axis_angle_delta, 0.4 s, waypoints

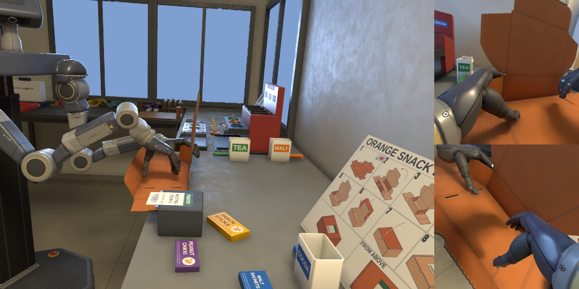R 569 106 827, -4 4 -100, 64 77 1, 89, tips 15 -5 124, 21 99 125, 4 98 125, -12 99 122, -28 99 105. L 560 306 820, 67 -56 -49, -74 -43 -51, 80, tips 18 0 124, 21 -95 126, 4 -95 125, -12 -95 122, -28 -96 106. Base. Camera 1125 -782 1204, -35 90 -25, 92 38 6

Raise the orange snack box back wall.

right position: 0.1 0.0 -0.1; gripper: 8.9; thumb: 0.0 0.1 0.0; index: 0.0 0.0 0.0; middle: 0.0 0.0 0.0; ring: 0.0 -0.1 0.0; little: 0.0 0.0 0.0
left position: -0.1 -0.1 -0.9; rotation: 0.67 -0.75 -0.02 4.6; gripper: 9.0; thumb: -1.9 1.0 -0.6; index: 0.2 -0.1 0.0; middle: 0.0 -0.1 0.0; ring: 0.0 0.0 0.0; little: 0.0 -0.1 0.0
base: 0.0 0.0 0.0
